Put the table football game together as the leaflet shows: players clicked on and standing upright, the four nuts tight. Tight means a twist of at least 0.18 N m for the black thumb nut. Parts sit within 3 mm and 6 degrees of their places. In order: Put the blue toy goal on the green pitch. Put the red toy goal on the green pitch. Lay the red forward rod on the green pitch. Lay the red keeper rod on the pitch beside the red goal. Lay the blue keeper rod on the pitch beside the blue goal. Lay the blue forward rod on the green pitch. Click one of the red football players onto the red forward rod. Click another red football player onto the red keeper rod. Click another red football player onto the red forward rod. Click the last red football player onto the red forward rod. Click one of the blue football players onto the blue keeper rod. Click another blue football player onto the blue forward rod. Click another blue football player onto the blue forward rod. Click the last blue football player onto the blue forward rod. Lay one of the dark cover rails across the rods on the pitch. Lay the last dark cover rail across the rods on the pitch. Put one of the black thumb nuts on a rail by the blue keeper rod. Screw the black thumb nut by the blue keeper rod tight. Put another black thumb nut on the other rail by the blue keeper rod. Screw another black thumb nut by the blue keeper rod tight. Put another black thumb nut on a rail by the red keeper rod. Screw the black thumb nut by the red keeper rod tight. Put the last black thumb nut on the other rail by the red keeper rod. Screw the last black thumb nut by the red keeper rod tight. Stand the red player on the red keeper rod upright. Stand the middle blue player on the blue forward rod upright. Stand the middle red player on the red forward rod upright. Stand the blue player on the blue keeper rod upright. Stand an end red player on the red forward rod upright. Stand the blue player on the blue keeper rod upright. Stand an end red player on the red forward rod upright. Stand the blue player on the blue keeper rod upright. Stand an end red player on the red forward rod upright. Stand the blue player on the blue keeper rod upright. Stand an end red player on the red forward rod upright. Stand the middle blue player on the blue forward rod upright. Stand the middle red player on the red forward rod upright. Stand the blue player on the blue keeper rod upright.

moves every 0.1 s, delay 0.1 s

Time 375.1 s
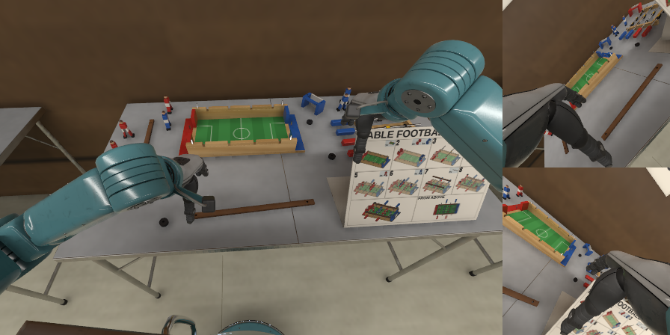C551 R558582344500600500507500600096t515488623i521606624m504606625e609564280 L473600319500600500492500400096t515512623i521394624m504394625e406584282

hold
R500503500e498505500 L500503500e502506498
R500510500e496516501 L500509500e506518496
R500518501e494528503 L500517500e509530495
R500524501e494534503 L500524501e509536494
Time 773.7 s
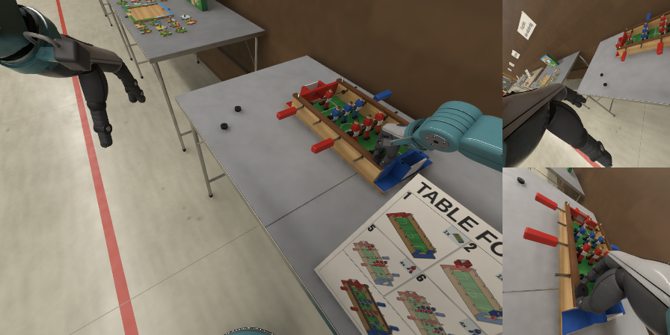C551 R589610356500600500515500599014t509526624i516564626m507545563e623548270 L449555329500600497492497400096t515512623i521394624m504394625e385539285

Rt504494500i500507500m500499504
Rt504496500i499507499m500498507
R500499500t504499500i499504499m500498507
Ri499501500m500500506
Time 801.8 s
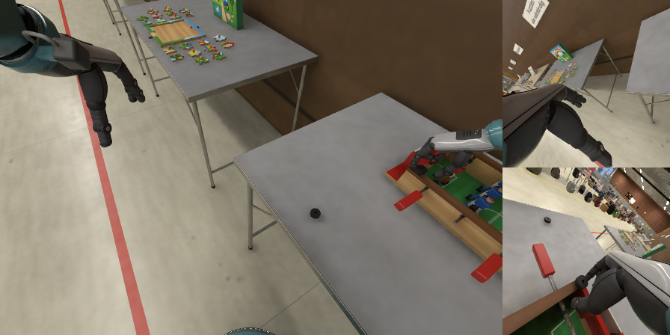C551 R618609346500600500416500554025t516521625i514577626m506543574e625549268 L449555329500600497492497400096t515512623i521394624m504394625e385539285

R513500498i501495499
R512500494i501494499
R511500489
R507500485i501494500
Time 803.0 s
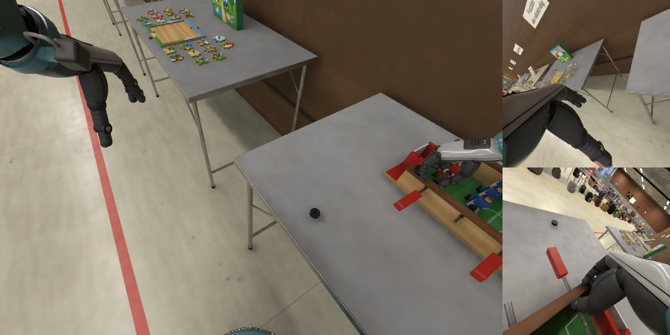C551 R616610339500600500416500554020t516521625i516567625m506543574e629547261 L449555329500600497492497400096t515512623i521394624m504394625e385539285

R495500515i498508501
R501499516i498508501
R507500515i498505500
R511500510i499501500
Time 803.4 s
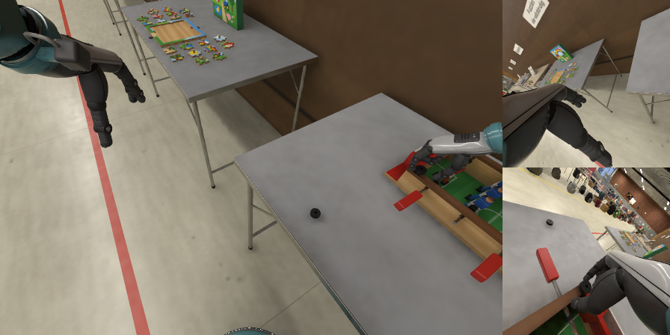C551 R616610345500600500416500554024t516521625i515577626m506543574e626548266 L449555329500600497492497400096t515512623i521394624m504394625e385539285

R511500506i500498500
R501500503i500496500
R486500499i500495499
R484500498
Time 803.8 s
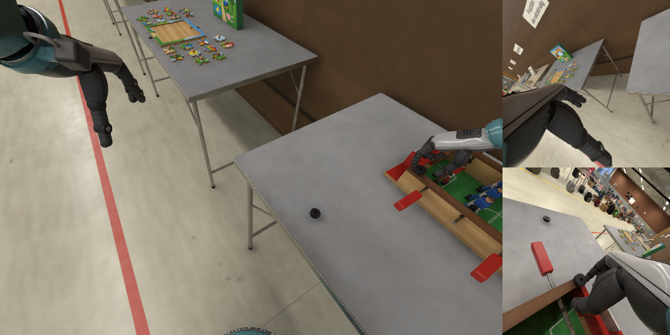C551 R615610346500600500416500554023t516521625i514574626m506543574e625549268 L449555329500600497492497400096t515512623i521394624m504394625e385539285

R492500499i501498500
hold
R500500500
hold
hold
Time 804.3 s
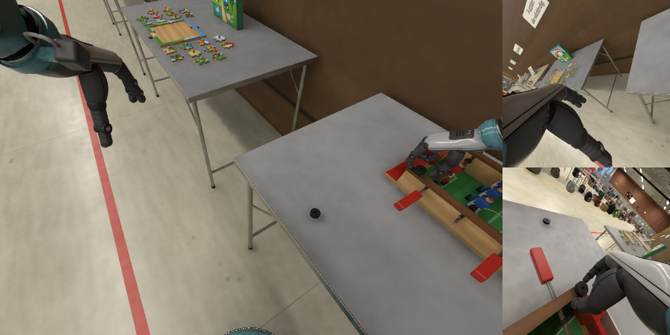C551 R613610346500600500416500554022t516521625i515572626m506543574e626549267 L449555329500600497492497400096t515512623i521394624m504394625e385539285

hold
Rt500505500i500496500
Rt500506500i500494500
Rt500506500
Rt500506500i500494500
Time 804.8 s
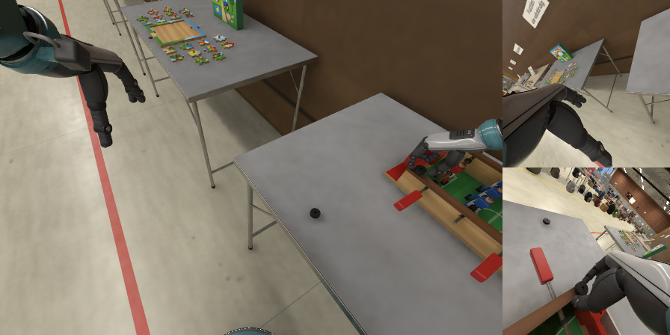C551 R613610346500600500416500554014t516527625i516567626m506543574e626549267 L449555329500600497492497400096t515512623i521394624m504394625e385539285

Rt500505500i500494500
Rt499505500i499499500
Rt500507498i501491498
Rt501518494i503481493m500500497
Rt503527489i505471488
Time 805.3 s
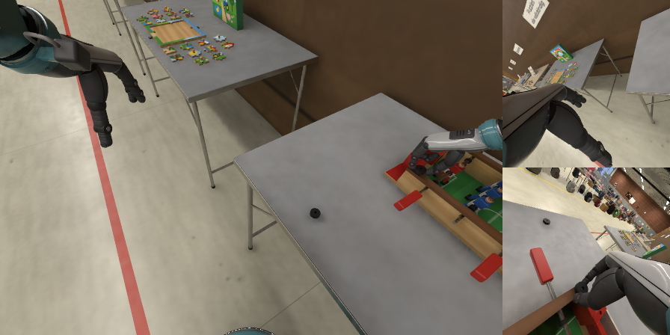C551 R613610346500600500416500554009t516530625i515564626m506543573e626549267 L449555329500600497492497400096t515512623i521394624m504394625e385539285

Rt503527489i505471488m500500497
R500500499500504500500m500500497
R499501499499518500500t502527489m500500497
R499501499499530500500m500500497
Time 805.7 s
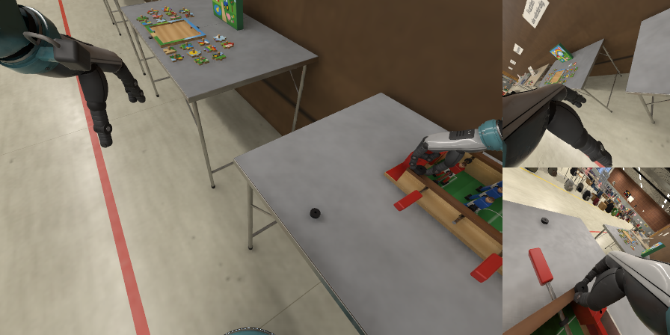C551 R613610346500600500423500563008t515531624i515564625m507544569e627548264 L449555329500600497492497400096t515512623i521394624m504394625e385539285

R500501499500535500500m500500497
R500501500500536500500e511489481
R500501500500536500500m500500497
R500501499500535501500
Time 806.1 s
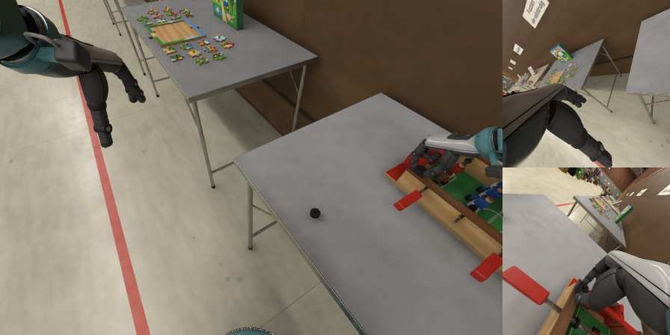C551 R613610346501600499464501593008t514531624i515564625m507544566e632544256 L449555329500600497492497400096t515512623i521394624m504394625e385539285

R500501499500535501500
R500502500500536500500t505527489m500501498
R500501500500537500500
R500501500500536500500
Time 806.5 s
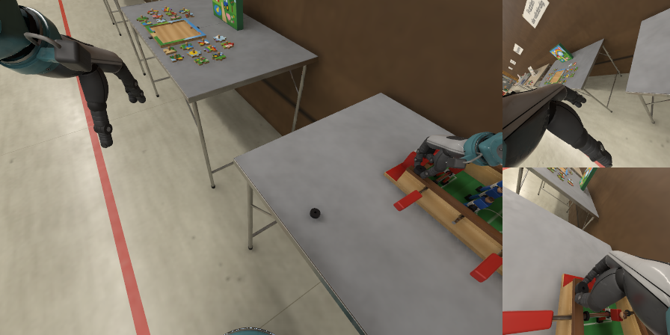C551 R613610346500600500521500598009t514531624i515564625m507545563e633544255 L449555329500600497492497400096t515512623i521394624m504394625e385539285

R501501500500536500500e494503514
R501501500500537500500
R500501500499537500500
R500501500499536500500
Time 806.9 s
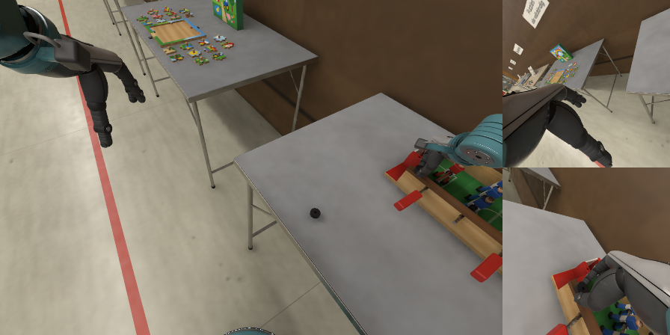C551 R613610346499600500567500574009t515531624i515564625m507545563e629546261 L449555329500600497492497400096t515512623i521394624m504394625e385539285

R500501500499536500500
R501501500500536500500e483505526
R500501499500536500500
R500501499499536499500
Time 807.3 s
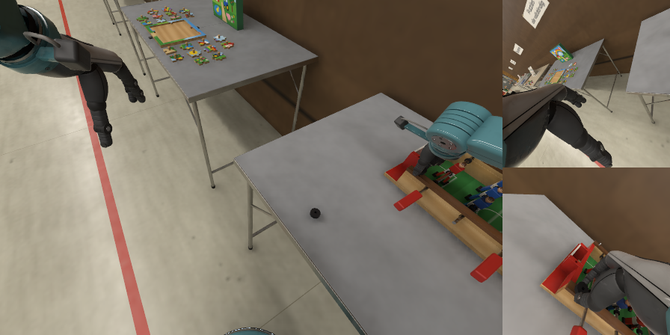C551 R613610346499600501595500530009t515530624i515564625m507545563e623548271 L449555329500600497492497400096t515512623i521394624m504394625e385539285

R500501500499536500500
R500501500499535500500
R500501499500535500500
R500501499500535500500e476502522
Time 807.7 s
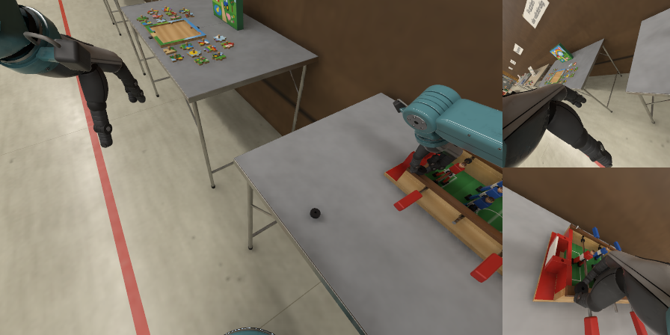C551 R613610346500600501599501485009t515530624i515563625m507545563e613552281 L449555329500600497492497400096t515512623i521394624m504394625e385539285

R500501499499535500500
R500501499499531500500
R500501499500518500500
hold
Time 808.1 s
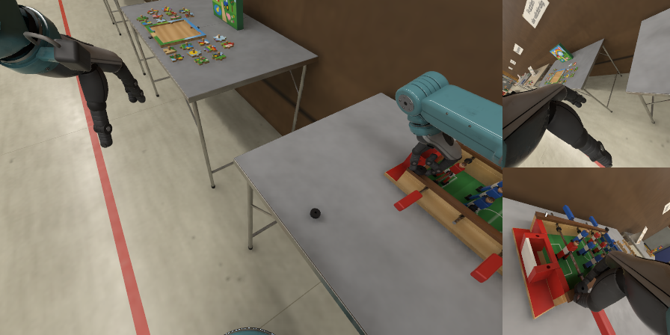C551 R613610345500600500584500445009t516530624i515563625m507545563e604552288 L449555329500600497492497400096t515512623i521394624m504394625e385539285

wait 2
R500501500t502525491i504476491
R500500501500498500500t501512497i502489497
R500500501500496500500t500499500i501500500
R500500500500491500500t500499500i500501500
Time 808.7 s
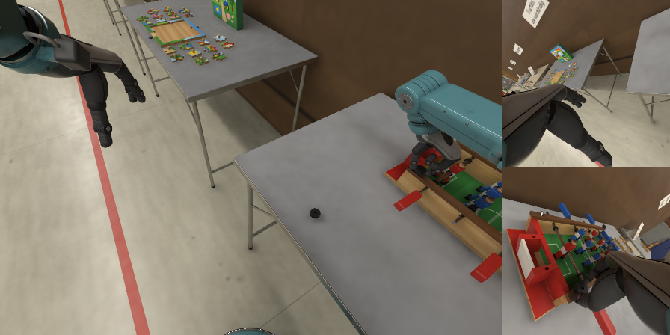C551 R613610345500600500584500446010t516529624i515564626m507545563e604552288 L449555329500600497492497400096t515512623i521394624m504394625e385539285

R501500500500475500500t500499500i500501500
R501500501500458500500t500498500i500501500
R500500501500449500500t499497500i500503500e537492469
R500500500500447500500t499495499i500506499m500499505
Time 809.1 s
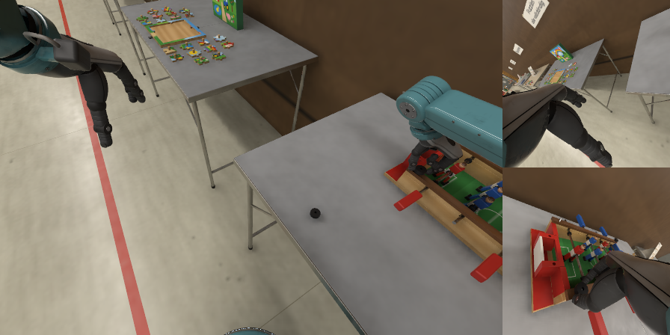C551 R613610346500600500600500496015t517526625i515567626m507545563e615550280 L449555329500600497492497400096t515512623i521394624m504394625e385539285

R500500500500447501500t499496500i500505500m500500506
R500500500500447501500t499498500i500502500m500500506
R500500500500447501500t499500500m500500506e526488463
R500500501501447501500
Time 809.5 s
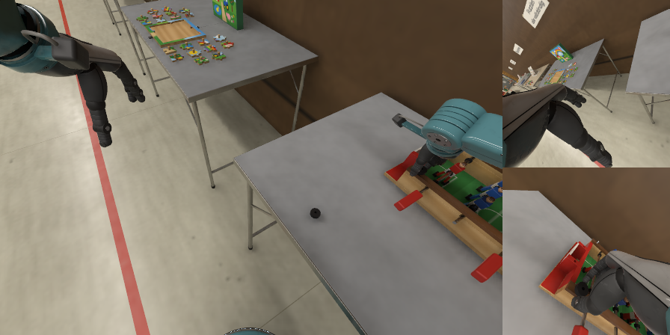C551 R613610345500600499580500560021t516522624i515571626m507544570e627546265 L449555329500600497492497400096t515512623i521394624m504394625e385538285

R500499501501447501500m499500503
R500499500500448501500e512489477
R501499501501454501500m500500501
R501498502501461501500
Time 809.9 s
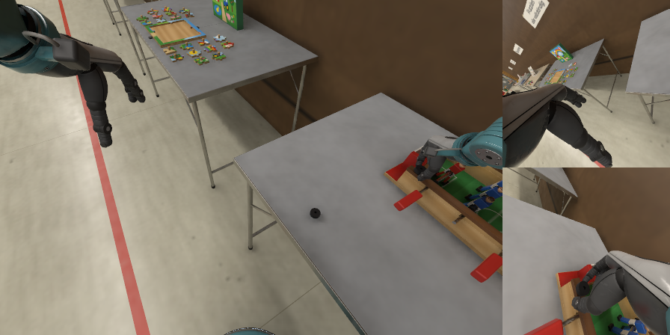C551 R613610345500600498517502599020t515522624i516571626m506544573e633542255 L449555329500600497492497400096t515512623i521394624m504394625e385539285

R501499502501465501500
R500499501501466501500
R499499501501465500500
R498499501500464500500
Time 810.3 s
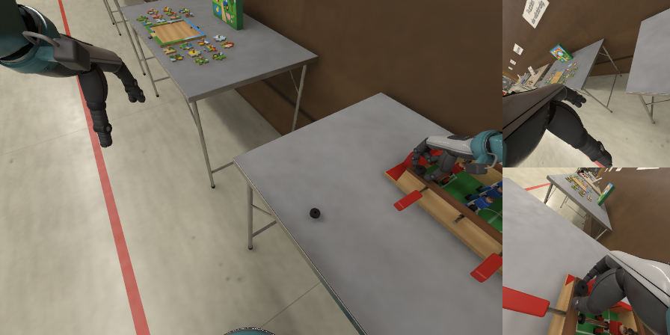C551 R613610346500600499466501594020t515522624i515572626m506544574e632543256 L449555329500600497492497400096t515512623i521394624m504394625e385539285

R499500501500460500500
R499500500500455500500
R499500500501466501500
R499500500500485501500
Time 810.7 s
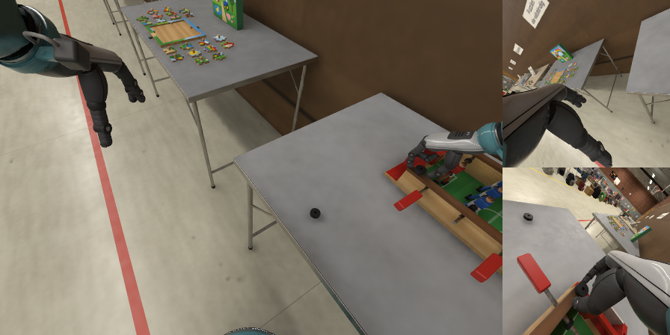C551 R613610346499600500418499557020t515522624i515571626m506544574e626548266 L449555329500600497492497400096t515512623i521394624m504394625e385539285

hold
R500499500500500499500
R500500500
hold
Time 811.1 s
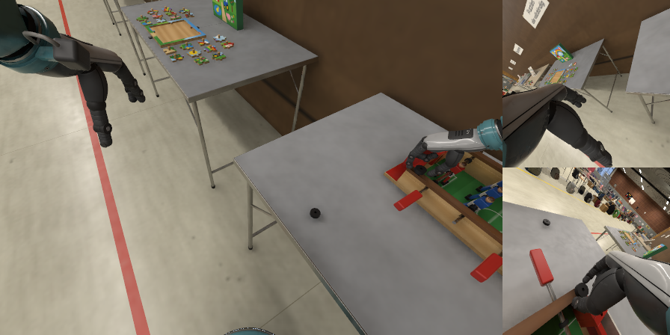C551 R613610346500600500416500554020t515522624i515571626m506544574e626548267 L449555329500600497492497400096t515512623i521394624m504394625e385539285

hold
Rt500504500i500495500
hold
Rt500504500i500495500
Rt500504500i500494500
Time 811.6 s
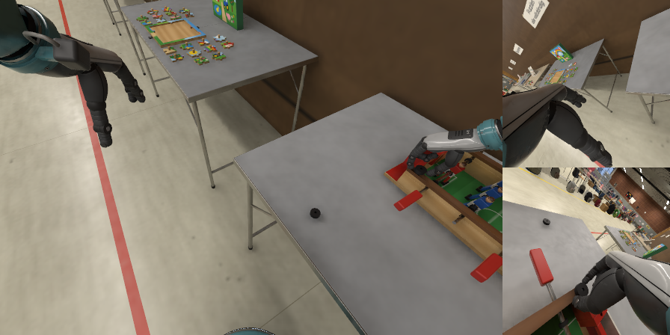C551 R613610346500600500416500554014t515526624i516566626m506544574e626548267 L449555329500600497492497400096t515512623i521394624m504394625e385539285

Rt500504500i500494500
Rt500499500i500498500
Rt500508498i501491497m500500499
Rt502519494i503481493m500500497
Rt503529490i505473488
Rm500500497
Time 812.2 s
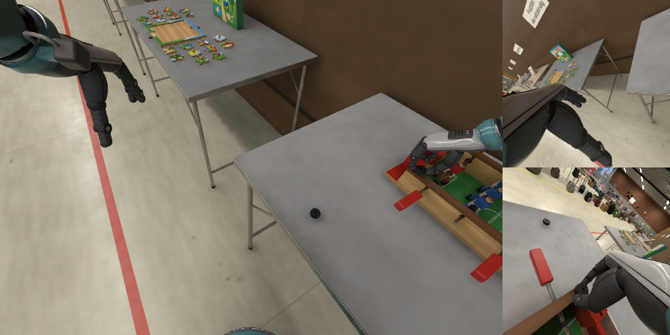C551 R613610346500600500416500554010t515528624i515562625m507544571e626548267 L449555329500600497492497400096t515512623i521394624m504394625e385539285

R500500500500505500500i505473489m500500497
R501501500500519500500i505473488m500500497
R502501500500530500500t503528489m500500497
R502501499500535499500
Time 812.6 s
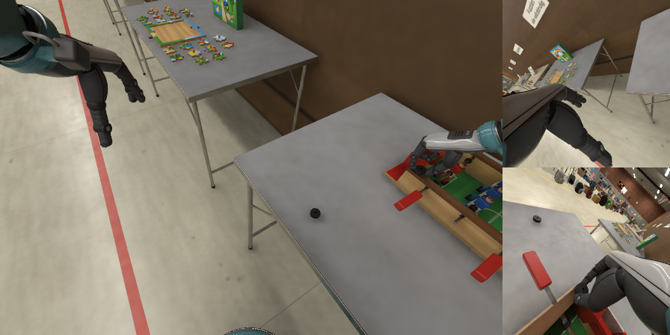C551 R613610346500600500431500573009t515529624i517562625m507544568e629547261 L449555329500600497492497400096t515512623i521394624m504394625e385539285

R502501499500536500500m500500497
R502501499500536500500
R501501499500536500500m500500497
R501501499500536500500
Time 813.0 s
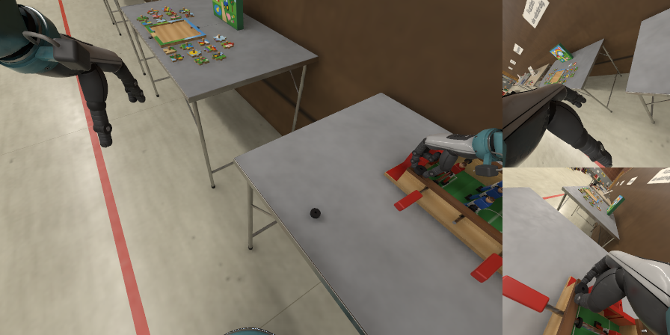C551 R613610346500600499477501597009t514530624i517563625m507544565e633543255 L449555329500600497492497400096t515512623i521394624m504394625e385539285

R501501499500536500500
R501501499500536500500t505526490m500501499
R501501499500537500500
R502501499500537500500
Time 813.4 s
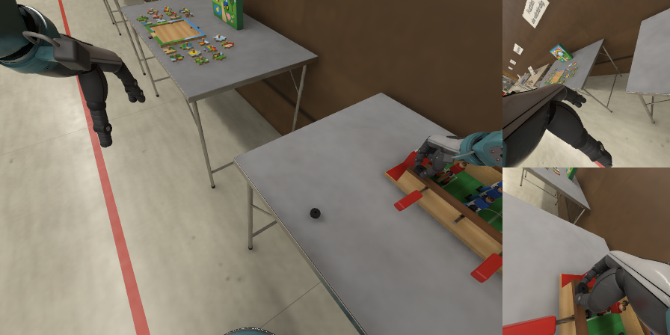C551 R613610346499600500528500596009t514530624i517563625m507545563e632544256 L449555329500600497492497400096t515512623i521394624m504394625e385539285

R501501499500536499500
R501501499499536499500t506527490
R501501499499536500500
R501501499500536500500e485505525
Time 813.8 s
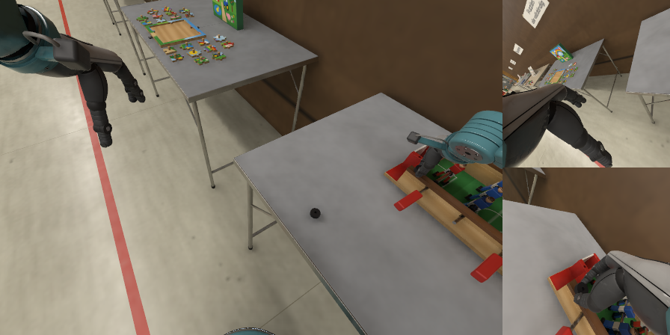C551 R613610346499600500573500569010t516529624i517563625m507545563e628548263 L449555329500600497492497400096t515512623i521394624m504394625e385539285

R500501499500536499500
R500501499499536499500
R500501500499535500500
R500501500500535500500
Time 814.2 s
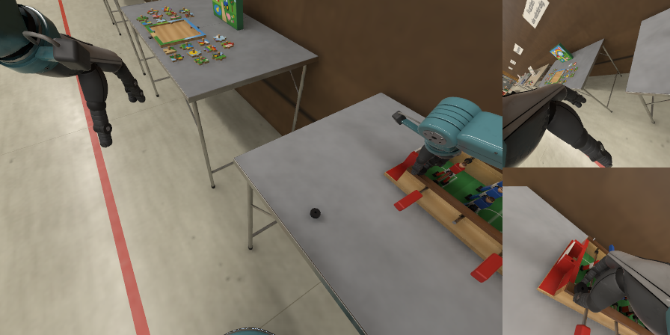C551 R613610346500600500599500517010t516529624i517562625m507545563e620550274 L449555329500600497492497400096t515512623i521394624m504394625e385539285

R500501499500536500500
R500501499500536500500e476503523
R500501500499535500500
R500500500499535500500
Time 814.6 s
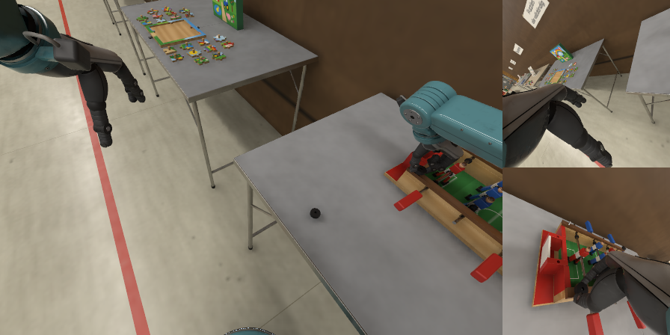C551 R613610346500600500596500471010t515529624i517562625m507545563e610552284 L449555329500600497492497400096t515512623i521394624m504394625e385539285

R500500499500530500500
R500501499500517499500
hold
Rt509528489
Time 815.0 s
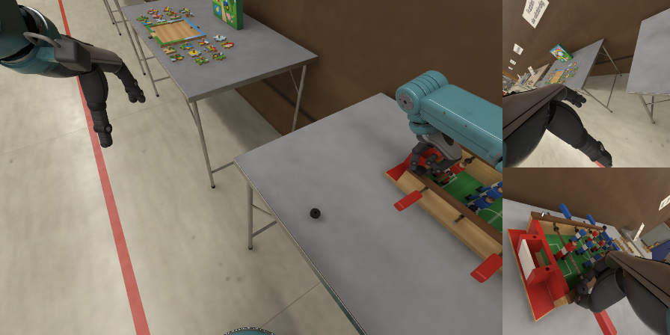C551 R613610346500600500584500445010t513529624i518562625m507545563e603553288 L449555329500600497492497400096t515512623i521394624m504394625e385539285

R500500500
hold
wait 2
Rt510528489
R500500499500502500500t511531487i504471486
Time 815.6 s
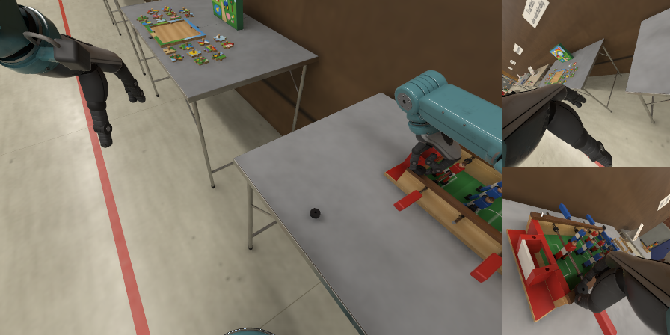C551 R613610346500600500584500446010t513529624i518562625m507545563e603553289 L449555329500600497492497400096t515512623i521394624m504394625e385539285

R499500499500506501500t511532486i504470485
R499500500500511501500t510533486i505470486
R499500500500513500500
R499500500500511500500
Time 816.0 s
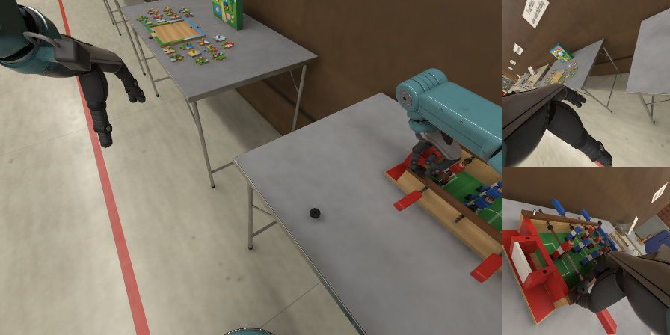C551 R613610345500600500574500433010t515529624i515562625m507545563e599553291 L449555329500600497492497400096t515512623i521394624m504394625e385539285

R499500500500506500500
hold
hold
R500500500
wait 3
Rt507525491i504477491
Rt502509498i501492498
Rt500499500i500501500
